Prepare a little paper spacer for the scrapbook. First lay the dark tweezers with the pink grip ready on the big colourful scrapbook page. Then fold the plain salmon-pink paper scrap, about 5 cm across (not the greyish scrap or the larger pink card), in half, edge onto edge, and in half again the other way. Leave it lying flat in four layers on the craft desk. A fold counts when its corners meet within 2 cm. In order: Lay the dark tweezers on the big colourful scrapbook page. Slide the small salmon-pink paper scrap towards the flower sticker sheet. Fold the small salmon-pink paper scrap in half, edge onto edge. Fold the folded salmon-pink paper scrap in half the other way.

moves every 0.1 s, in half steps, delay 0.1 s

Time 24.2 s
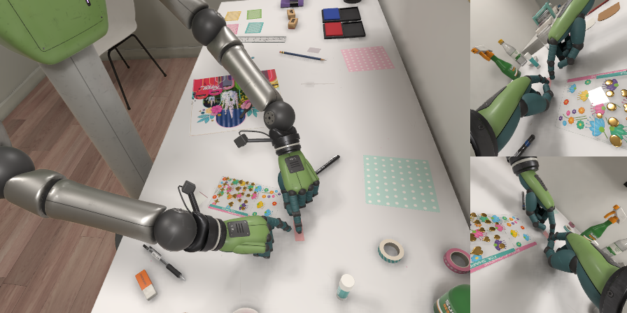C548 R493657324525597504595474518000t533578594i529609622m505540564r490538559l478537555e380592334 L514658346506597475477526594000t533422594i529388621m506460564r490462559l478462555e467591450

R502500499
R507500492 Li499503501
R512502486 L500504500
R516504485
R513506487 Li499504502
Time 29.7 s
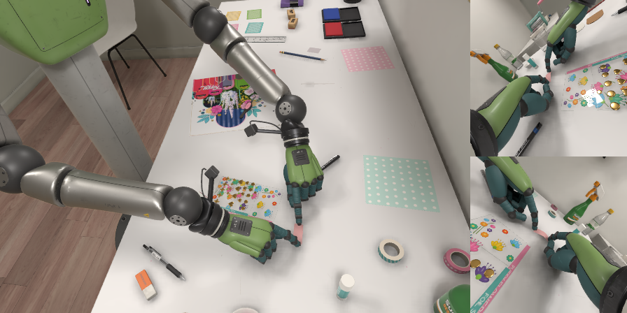C548 R496659323525597494594474480000t533578594i529611621m505540564r490538559l478537555e379598341 L517658351503596474488526596000t533422594i528389621m506460564r490462559l478462555e469590451

R501502504 L499502496i500503501
R501500504i500497501 L498500494
R502500506 L498498494
R502498506 L499498493
R501498507 L499498493
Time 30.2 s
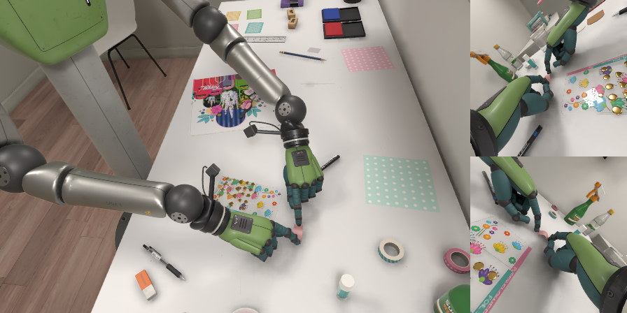C548 R496658324525597494594474480000t533578594i528609621m505540564r490538559l478537555e379599342 L516658350503597474488526596000t533422594i528391622m506460564r490462559l478462555e469590450

R501498507 L498498491i501500500
R501498507 L498498491
R502498506i501500501 L499498493i501499500
R503498508i501501500 L498498494
R503498508i500502500 L498498494i500499500
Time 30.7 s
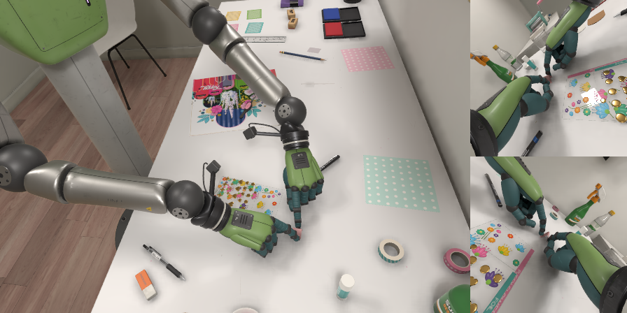C548 R496658326525597494595475480000t533578594i529608622m505540564r490538559l478537555e379599342 L516657348503597474488526596000t533422594i529391622m506460564r490462559l478462555e469589448

R501498507i500501499 L499498493
R501500504 L499500493
hold
R500500500 L500500500
hold
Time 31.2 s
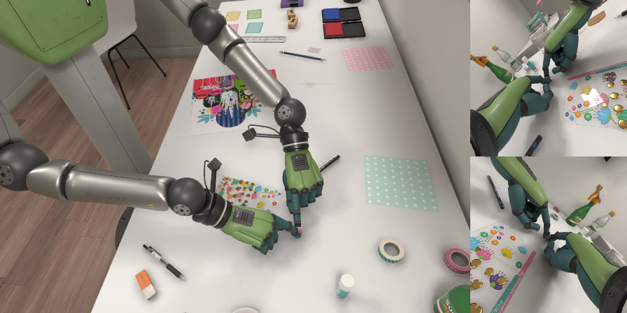C548 R497658327525597494595475480000t533578594i529609621m505540564r490538559l478537555e379600343 L516657347503597474488526596000t533422594i529391622m506460564r490462559l478462555e468588446

hold
R498502494 L501500507
R496500488 L500498513e509502521
R495494491 L500496510e510500520
R499490498 L501492502
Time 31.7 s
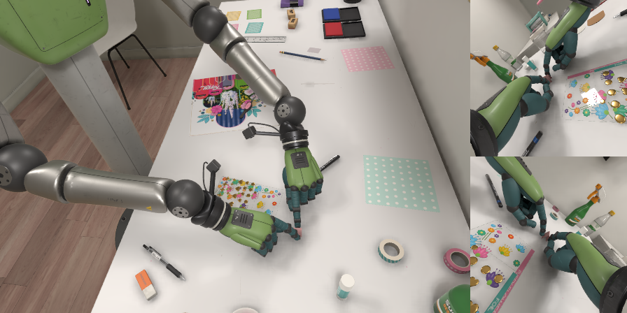C548 R496658326525597494595475480000t533578594i529609621m505540564r490538559l478537555e379599343 L516657349503597474488526596000t533422594i529391622m506460564r490462559l478462555e469589449

R501492504 L499494496
R502496509 L498496491
R503498510 L497498490
R502498509 L498498491
R502498506
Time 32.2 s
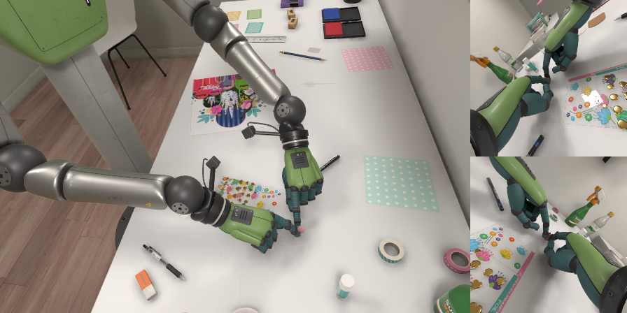C548 R496656327525597494595475480000t533578594i529609621m505540564r490538559l478537555e378600343 L515656347503597474488526596000t533422594i529391622m506460564r490462559l478462555e470588448

hold
L500500500
hold
Ri500501500 Li500499499
hold
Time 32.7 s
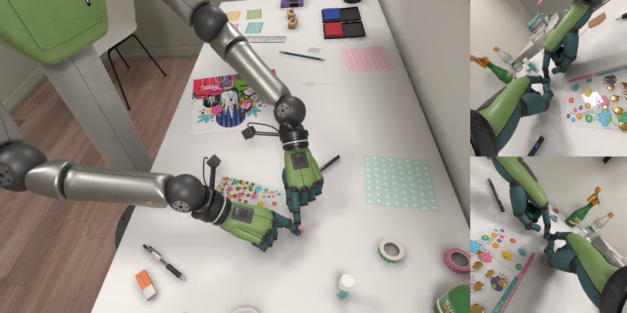C548 R497656328525597494595475480000t533578594i529609621m505540564r490538559l478537555e379600343 L515655347503597474488526596000t533422594i529391622m506460564r490462559l478462555e470588448

hold
L499500498
Li500499500
Ri501500500
R500500503
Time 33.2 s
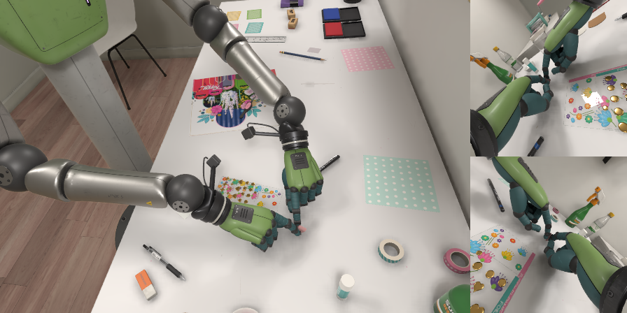C548 R497656328525597494595475480000t533578594i528610621m505540564r490538559l478537555e379600343 L515655347503597474488526596000t533422594i529390621m506460564r490462559l478462555e469588448

hold
hold
L500500497
Li500498499
hold
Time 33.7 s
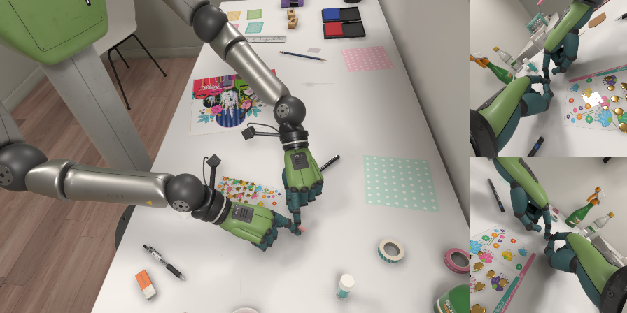C548 R496656328525597494594475479000t533578594i528610621m505540564r490538559l478537555e378600343 L515655346503597474488526596000t533422594i529391622m506460564r490462559l478462555e469588448

Ri502499500 Li500497499
hold
hold
R500502500 L500502500i500496499
R499504498i503499500 L500506503
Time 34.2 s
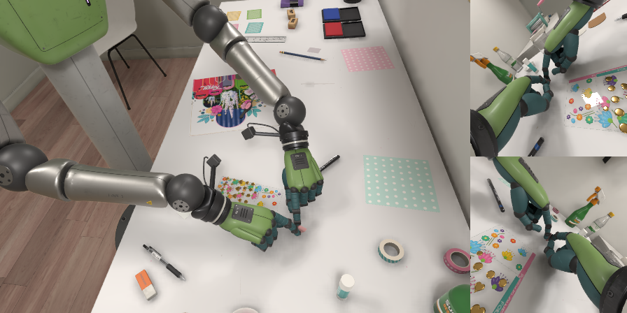C548 R497656328525597494594475479000t533578594i528610621m505540564r490538559l478537555e378600343 L515655346503597474489526596000t533422594i529391622m506460564r490462559l478462555e469587447

R499506498 L500508503
R499506498
R497504500 L498504501
R494504502 L494504502
R491504502i501499500 L491504502
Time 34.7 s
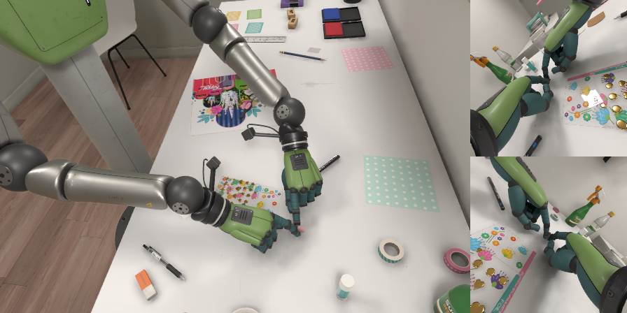C548 R496657328525597494594474479000t533578594i530610621m505540564r490538559l478537555e378600343 L515657347503597474489526596000t533422594i529389621m506460564r490462559l478462555e469588448

R491504502i500499500 L493502501
R493504501 L494502499i501499499
R494504502 L496502501
Ri500498501
hold
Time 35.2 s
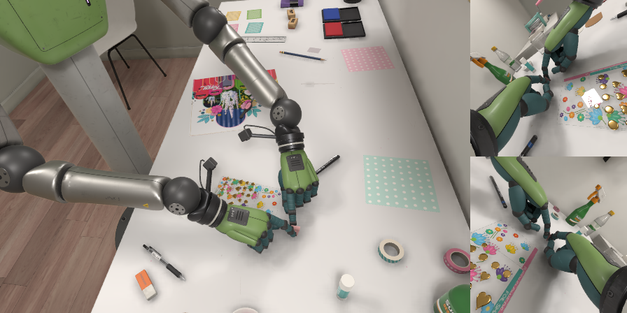C548 R494658328525597494594474479000t533578594i529610621m505540564r490538559l478537555e376601343 L513657347503597474488526596000t533422594i529390621m506460564r490462559l478462555e469589449

R500500500 L500500500i500499499
Ri500499501
hold
hold
R500500497 L500502503
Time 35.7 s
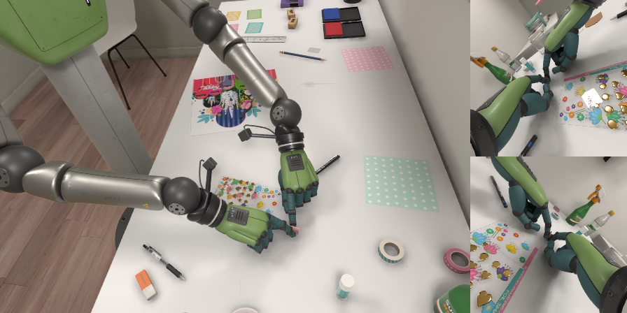C548 R494658328525597494595475480000t533578594i529609622m505540564r490538559l478537555e376601343 L513657347503597474488526596000t533422594i529390620m506460564r490462559l478462555e469589449

R499502496i500501500 L501502504
R498502491 L502500509i500500501
R497500490 L503500510i500501501
R497500490 L501502512
R498500491 L502500509
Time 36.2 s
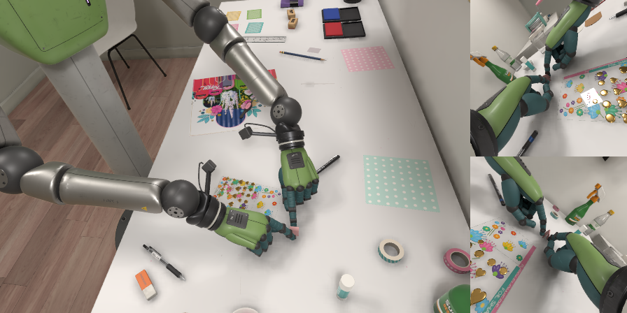C548 R494658326525597494595475480000t533578594i529610622m505540564r490538559l478537555e376601342 L514658349503597474488526596000t533422594i529389621m506460564r490462559l478462555e469590451

R498498491 L501496507
R499494496 L501494504
hold
L500498500
R499500498
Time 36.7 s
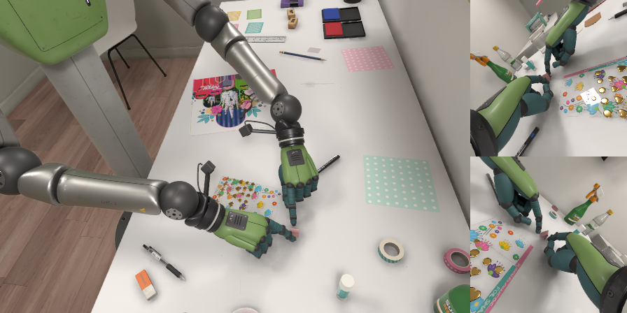C548 R493657325525597494595475480000t533578594i529610622m505540564r490538559l478537555e376600341 L514657351503597474488526596000t533422594i529390621m506460564r490462559l478462555e470590453

hold
hold
R501496502 L499496498
R501490504 L498492497
R501490507 L498490494
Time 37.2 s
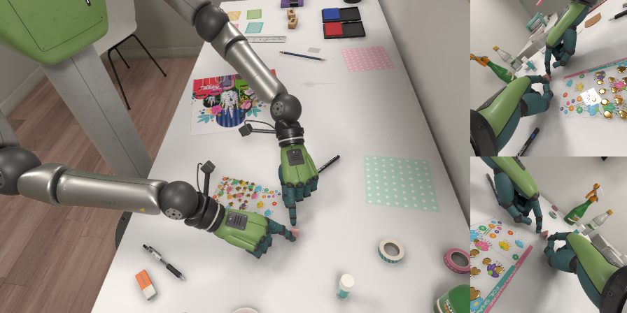C548 R493657325525597494595475480000t533578594i529610622m505540564r490538559l478537555e376600341 L513656350503597474488526596000t533422594i529390621m506460564r490462559l478462555e470590454

R502492509 L498494491
R502496509 L499496488
R502498509 L498500491
R502500509 L497500492
R502500509 L498500494
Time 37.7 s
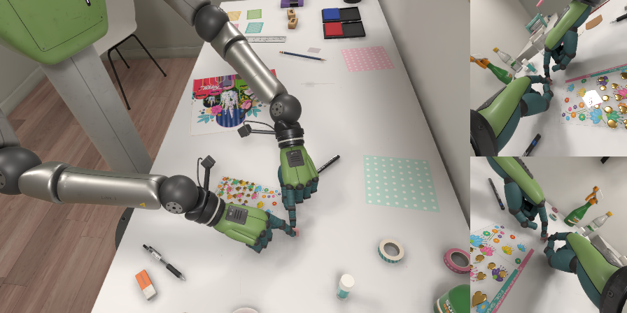C548 R494655327525597494595475480000t533578594i529610622m505540564r490538559l478537555e375601342 L513655348503597474488526596000t533422594i529390621m506460564r490462559l478462555e470589452

R502500509 L499500493
Ri500500499
L499500496
Li500499500
hold
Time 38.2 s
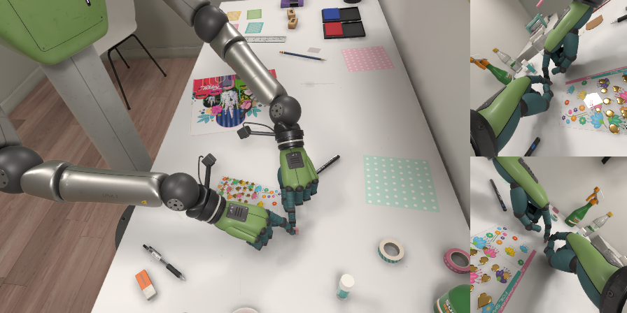C548 R494655328525597494595475479000t533578594i528609621m505540564r490538559l478537555e376601343 L513655347503597474488526596000t533422594i529391622m506460564r490462559l478462555e469589451

hold
R501500494i502501500 L502504506i499498499
R499500488 L504506512
R497498487 L505510509i500498499
R498496491 L502514503i501500500
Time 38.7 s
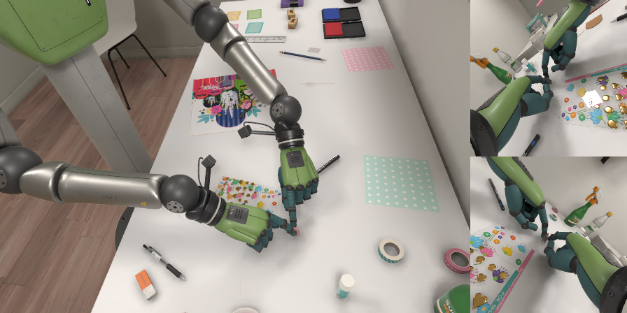C548 R494655327525597494595475480000t533578594i529610621m505540564r490538559l478537555e376601342 L513656348503597474488526596000t533422594i528390621m506460564r490462559l478462555e469589451

R500492497 L499512498
R502492506i499499500 L499508496i500501500
R501494512 L499504496
R501498512
R501500507
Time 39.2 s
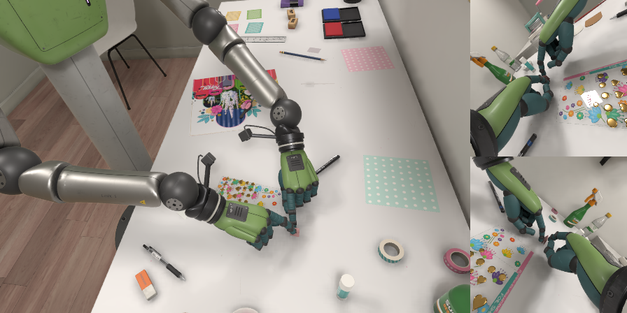C548 R494654328525597494595474480000t533578594i529609621m505540564r490538559l478537555e376601342 L513658348503597474488526596000t533422594i529390621m506460564r490462559l478462555e468590449

hold
hold
Li500500501
hold
R501500502 L501500502
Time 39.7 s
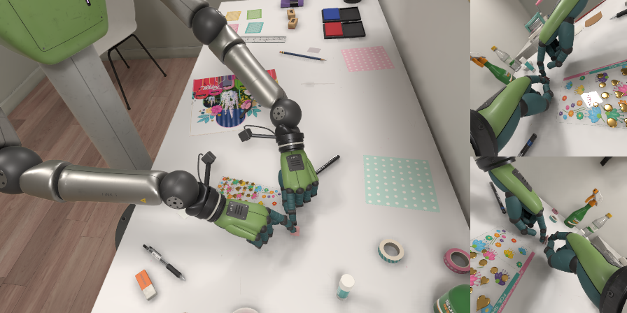C548 R494654329525597494595475480000t533578594i528609621m505540564r490538559l478537555e376601343 L513658348503597474488526596000t533422594i529390621m506460564r490462559l478462555e468590449

R502500506 L502500506i500499500
R502500509 L502500509i500501500
R502500509 L501500512
R501500507 L501500512
R502500509 L503500513i500500499
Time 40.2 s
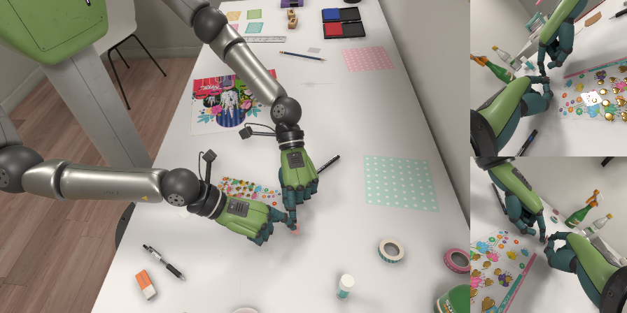C548 R495654330525597494595475480000t533578594i528609621m505540564r490538559l478537555e376601343 L514658350503597474488526596000t533422594i529390622m506460564r490462559l478462555e469590451

R503500508 L504500515
R503500508 L504500515
R502500506 L504498515
R499502506 L504498515i500500501
R500502503 L503500510
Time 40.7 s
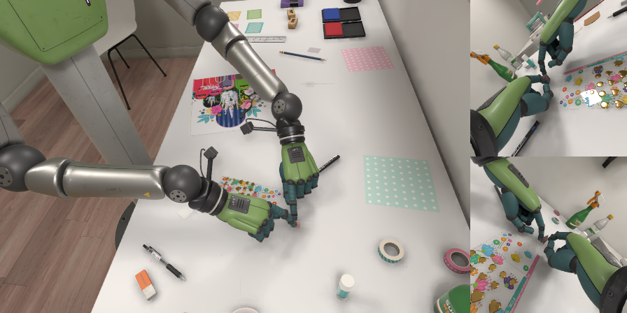C548 R495654332525597494595475480000t533578594i528609621m505540564r490538559l478537555e376602345 L515658354503597474488526596000t533422594i529390621m506460564r490462559l478462555e470591456

hold
hold
hold
R502498503 L500502497
R502498506 L501502494
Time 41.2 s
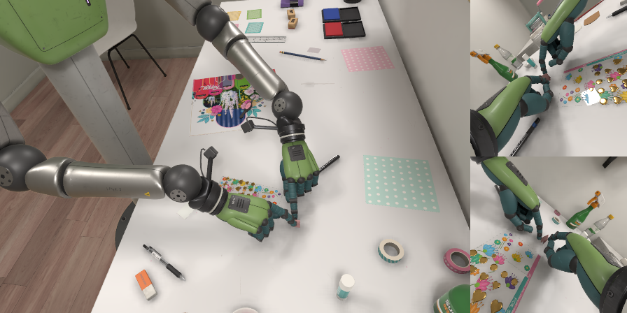C548 R495654333525597494595475480000t533578594i528609621m505540564r490538559l478537555e376602345 L515658354503597474488526596000t533422594i529390622m506460564r490462559l478462555e470591457

R503500508 L499500493
R502502509 Li500499499
R502500509 Li500500499
R501500507 L500502500
R502502506 Li500501500
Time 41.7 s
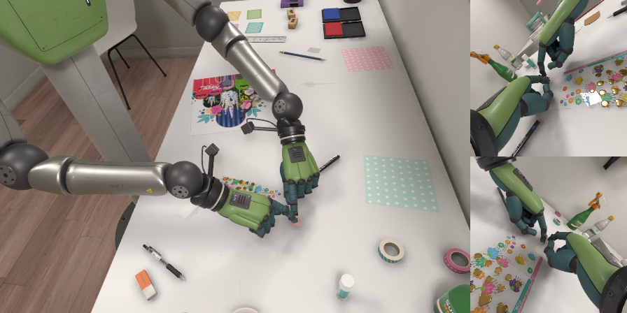C548 R496654335525597494595474480000t533578594i528609621m505540564r490538559l478537555e377603346 L515658353503597474488526596000t533422594i529390621m506460564r490462559l478462555e470591456

R501502504
Li500501501
Li500501501
Ri501501500
hold
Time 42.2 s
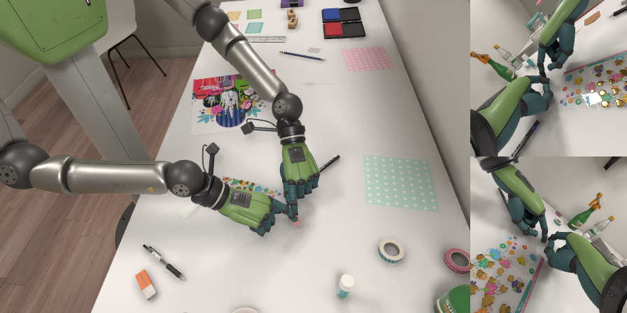C548 R496654335525597494595474480000t533578594i528609621m505540564r490538559l478537555e377603347 L515658353503597474488526596000t533422594i529390621m506460564r490462559l478462555e469591455

hold
R501500502 L501500502
R501500504i500499500 L501500504
R501502504 L502500506
R501502504 L501502507i499500500
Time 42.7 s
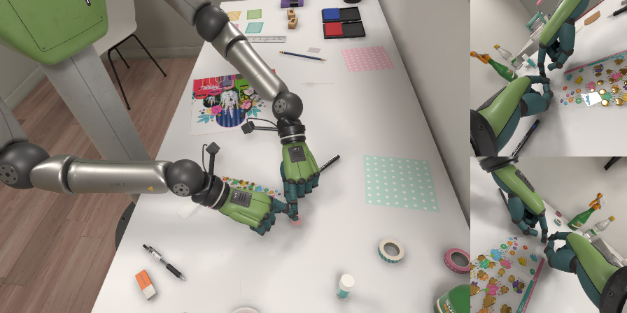C548 R496654336525597494595474480000t533578594i529610621m505540564r490538559l478537555e377603347 L515658354503597474488526596000t533422594i529390622m506460564r490462559l478462555e470591456

L501500507i499500500
R501502502 L502500506i500501500
R501502502 L502500506i500501500
R501502502 L502500506
R501500502
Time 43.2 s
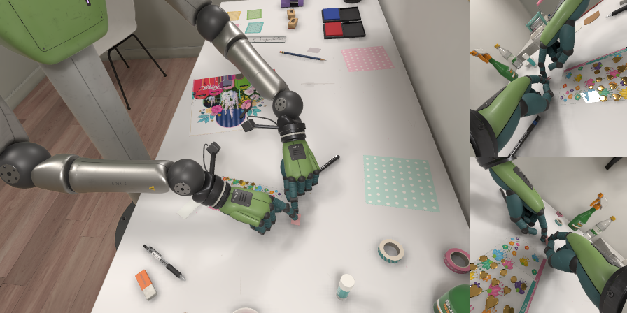C548 R496654337525597494595475480000t533578594i529609621m505540564r490538559l478537555e377603348 L515658356503597474488526596000t533422594i528390621m506460564r490462559l478462555e470592458

hold
L500500500i501500501
hold
hold
R501502504 L501500504i500501500
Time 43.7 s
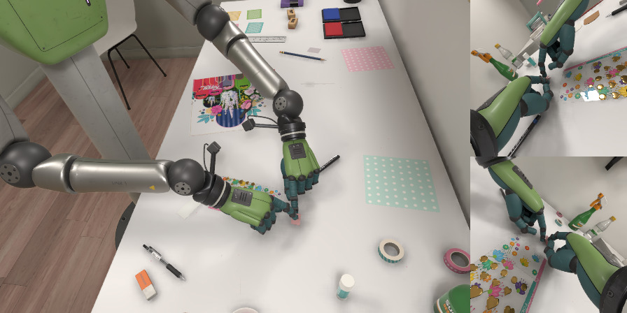C548 R496654337525597494595475480000t533578594i529609621m505540564r490538559l478537555e377603348 L515658356503597474488526596000t533422594i529390622m506460564r490462559l478462555e470592458

R502504506 L502500509i500502500
R503504508 L503500513i500501500
R503506508 L504500512
R503508508 L504500512
R502510506 L504498512
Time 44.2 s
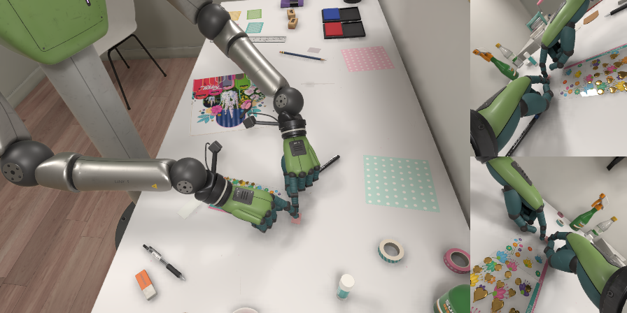C548 R497656338525597494595475480000t533578594i529609621m505540564r490538559l478537555e378603349 L516658359503597474488526596000t533422594i529390622m506460564r490462559l478462555e470592461

R501510504 L503496510
R500512503 L502494509e508494514
R501510502 L502492506
R501508502 L502490503
R500506500 L498492501
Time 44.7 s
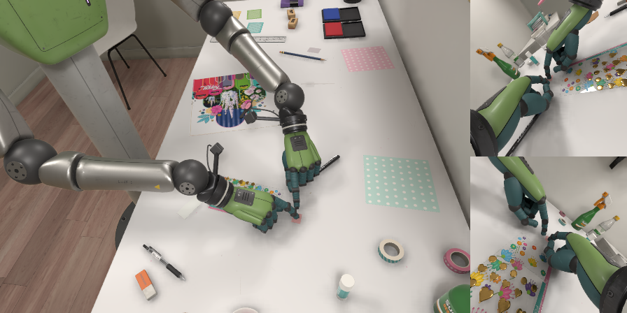C548 R497658339525597494595474480000t533578594i529610621m505540564r490538559l478537555e379604350 L517656361503597474488526596000t533422594i529390622m506460564r490462559l478462555e472591464

hold
hold
hold
Ri499498501 L502504493
R500502500 L503504488
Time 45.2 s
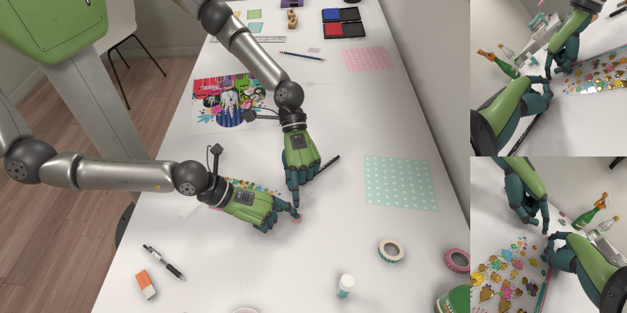C548 R497658339526597494594474480000t533578594i529611621m505540564r490538559l478537555e379604350 L517655361503597474488526596000t533422594i529390622m506460564r490462559l478462555e472591465

R500494500 L502504486
R500488500i500498502 L500506490
R500486500i500498501 L498508491
R500488500i501500500 L498508491
R499490498i500500499 L499508496
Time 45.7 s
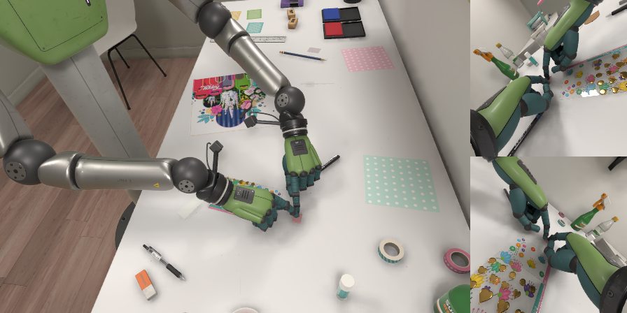C548 R497656340525597494595474480000t533578594i528609622m505540564r490538559l478537555e378604350 L517657358503597474488526596000t533422594i529390622m506460564r490462559l478462555e471591460

R500492497i500501499 L499510498
R502490499 Li499500500
R499486498
R498488494
R497492490
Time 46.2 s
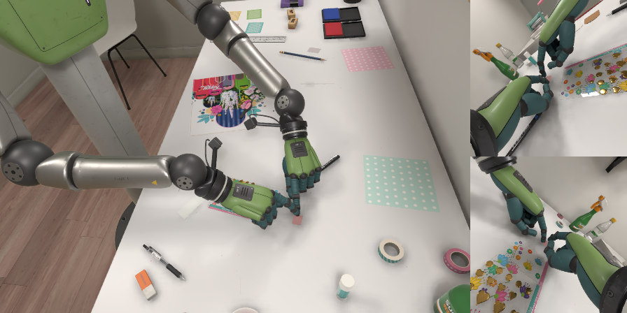C548 R497653339525597494595474480000t533578594i529609621m505540564r490538559l478537555e378604349 L517658357503596474488527596000t533422594i529388621m506460564r490462559l478462555e470591459

R498494491 L500500500i500502501
R497496492 L500496500i500503501
R497496490 L501492502
R496496488 L501486504i500503500
R495496486 L503478510i500500499
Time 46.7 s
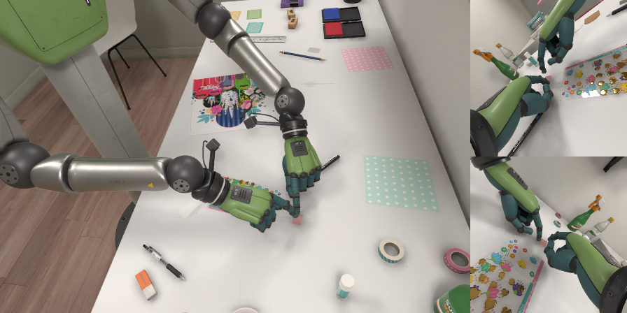C548 R496652336525597494595474480000t533578594i529609621m505540564r490538559l478537555e377603347 L517657358503597474488526596000t533422594i529391622m506460564r490462559l478462555e471591460

R495498486 L505474514i500499500
R498500491 L505482509i500498500
hold
hold
hold
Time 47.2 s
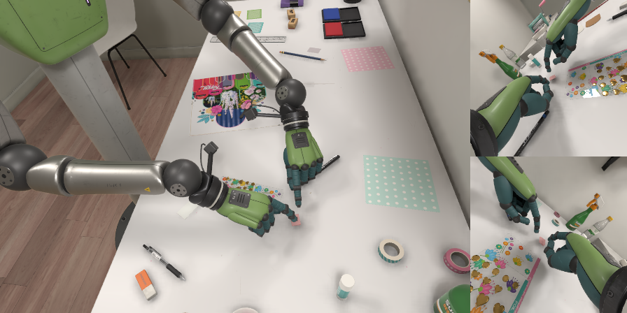C548 R496652334525597494595475480000t533578594i529609621m505540564r490538559l478537555e376602346 L517653360503597474488526596000t533422594i529390621m506460564r490462559l478462555e473590464

hold
hold
hold
hold
hold
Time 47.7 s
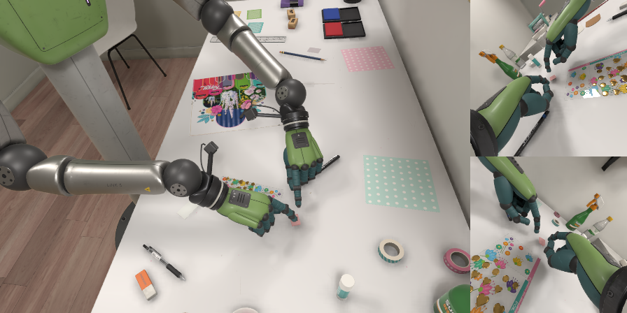C548 R496652334525597494595475480000t533578594i529609621m505540564r490538559l478537555e376602346 L517653360503597474488526596000t533422594i529390621m506460564r490462559l478462555e473590464

hold
hold
hold
hold
R505506496500486500500 L492500493
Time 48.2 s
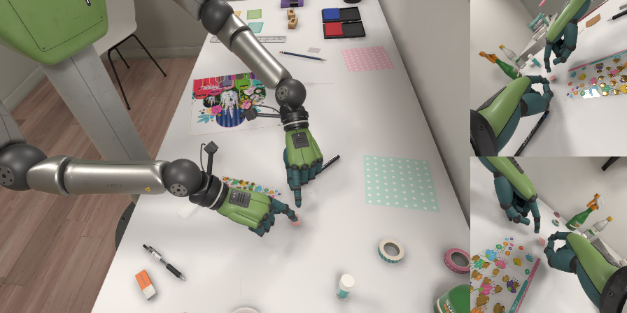C548 R496652334525597494595475480000t533578594i529609621m505540564r490538559l478537555e376602346 L517653360503597474488526596000t533422594i529390621m506460564r490462559l478462555e473590464

R508510491500472500500 L486502488
R509512485502466499500 L483504485
R509512488502466499500 L486504488
R507510487502470499500 L488504491
R506508488502476499500e523464474 L491502492
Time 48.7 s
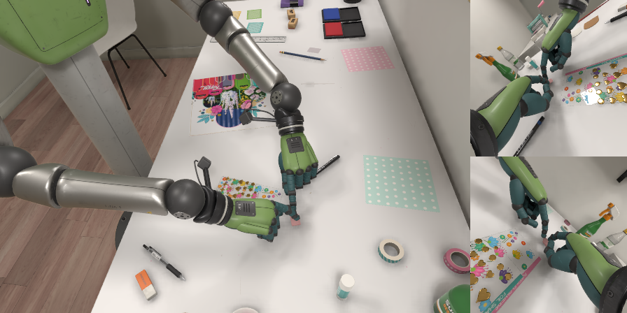C548 R498655332526597501597474504000t533578594i529609621m505540564r490538559l478537555e380594336 L514654357503597474488526596000t533422594i529390621m506460564r490462559l478462555e472591463

R502508493500486500500 L494504492
R502508499 L498508494
R501510502 L501510494
R500508500502500499500 L501508494
R500508500 L502508496
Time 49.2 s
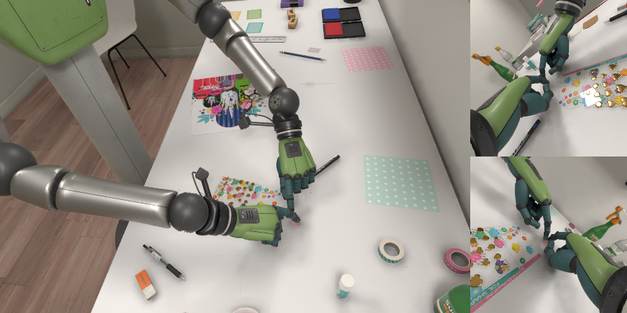C548 R498657330526597503596474512000t533578594i529609621m505540564r490538559l478537555e384590333 L513655355503597474488526596000t533422594i529390621m506460564r490462559l478462555e471591460

R500508500 L500508497
L500508497
R500504500 L499510498
L500512500
L500514503
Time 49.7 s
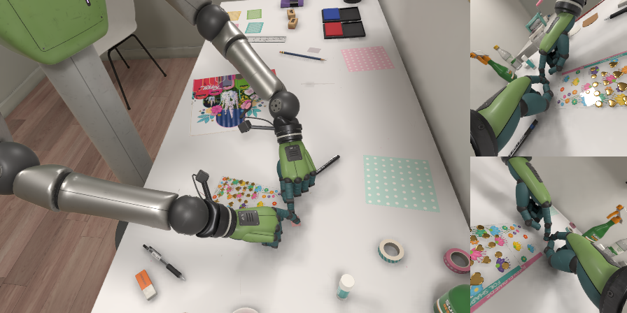C548 R498659330526596503596474512000t533578594i529610621m505540564r490538559l478537555e384590334 L513658354503597474488526596000t533422594i529390621m506460564r490462559l478462555e470592458

L500512503
Li500503501
hold
Li499504502
Ri501500501 L500502500i499505502
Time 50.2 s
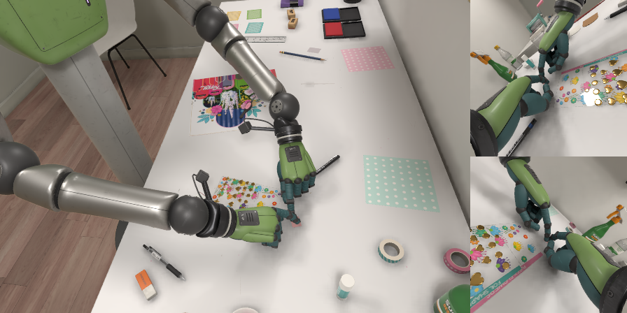C548 R498658330526596503596474512000t533578594i528610621m505540564r490538559l478537555e384590334 L513658354503596473488527596000t533422594i529388620m506460564r490462559l478462555e469592458

L500496500
L500494500i500505502
L501492502
R500500500i500499500 L501490504
R500498500 L499486506
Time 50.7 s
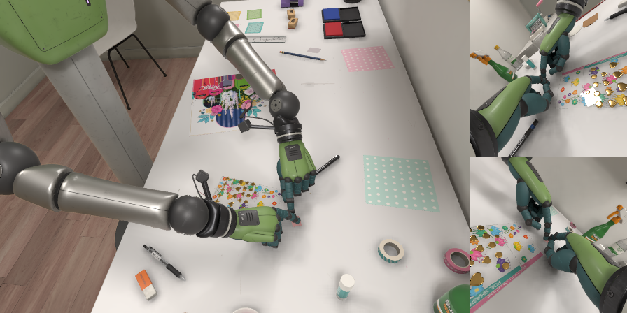C548 R498658330526596503596474512000t533578594i529611622m505540564r490538559l478537555e384590334 L513657355503597474488526596000t533422594i529392622m506460564r490462559l478462555e470592459

R500496500 L498486507i500498499
R500494500 L499486508
R500494500 L500488510
R499494498 L499490508
R499492498 L499492508i500499500
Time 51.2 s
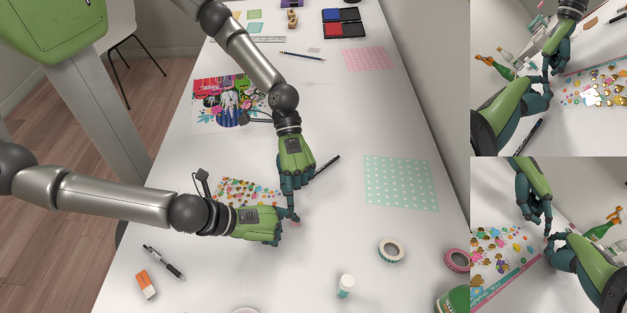C548 R498657331526596503596474512000t533578594i529610622m505540564r490538559l478537555e384590334 L513653357503597474488526596000t533422594i529391622m506460564r490462559l478462555e472591463

R500492500 L501492507
R501490502 L499494506
R500488500 L501496504e506494508
R500486500 L501498504
R500484500 L501496502
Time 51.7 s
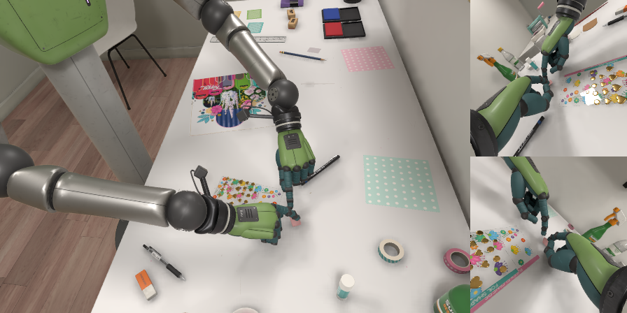C548 R498655330526597503596474512000t533578594i529610622m505540564r490538559l478537555e383589332 L513651358503597474488526596000t533422594i529390622m506460564r490462559l478462555e473591466

L498498501
hold
R500500500
hold
hold
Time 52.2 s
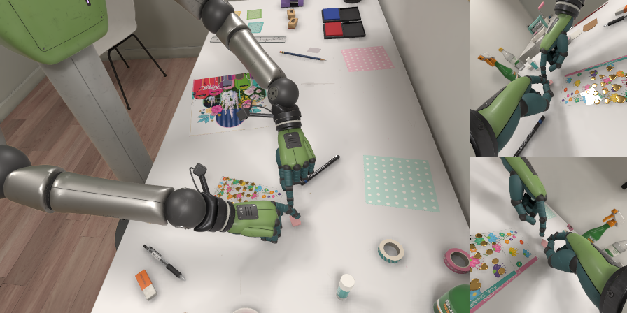C548 R498653331526596503596474512000t533578594i529610622m505540564r490538559l478537555e382589332 L513651359503597474488526596000t533422594i529390622m506460564r490462559l478462555e473591466

R497474500 L498474501
R492446499 L498448507
R472434499 L492436529
R449436499 L485436549
R430440498 L479440564
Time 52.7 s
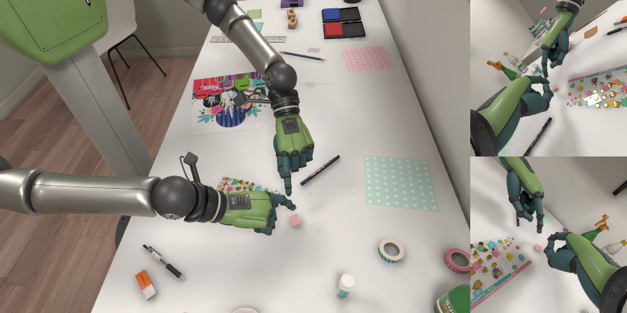C548 R494642330526596503596474512000t533578594i529610622m505540564r490538559l478537555e377587327 L512641363503597474488526596000t533422594i529390622m506460564r490462559l478462555e476589472

R426446499 L474446568
R428450498500500500500 L476450570
R434456500 L478454563
R446462499 L484462551
R459472499 L487474538
